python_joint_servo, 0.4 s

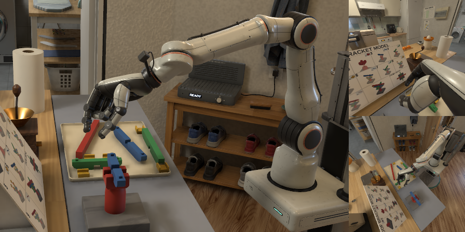R joints -3 7 97 -46 40 89, 761 -5 175, 51 29 -81, 48 -88 -1, 18, tips 22 39 176, 22 95 178, 9 62 105, -14 57 93, -30 56 84. Torso joints 405. Base. Camera 1127 1222 709, -41 -84 -35, -91 41 7
arm.servo_j([-0.057, 0.123, 1.701, -0.807, 0.699, 1.556])
arm.gripper.move(0.018)
arm.move_thumb(0.022, 0.039, 0.176)
arm.move_index(0.022, 0.095, 0.178)
arm.move_middle(0.009, 0.062, 0.105)
arm.move_ring(-0.014, 0.057, 0.093)
arm.move_little(-0.030, 0.056, 0.084)
torso.move(0.405)
base.move(0.000, 0.000, 0.000)

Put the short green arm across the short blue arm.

arm.servo_j([-0.098, 0.197, 1.653, -1.095, 0.937, 1.880])
arm.move_index(0.022, 0.094, 0.178)
arm.move_middle(0.009, 0.061, 0.105)
arm.move_little(-0.030, 0.055, 0.084)
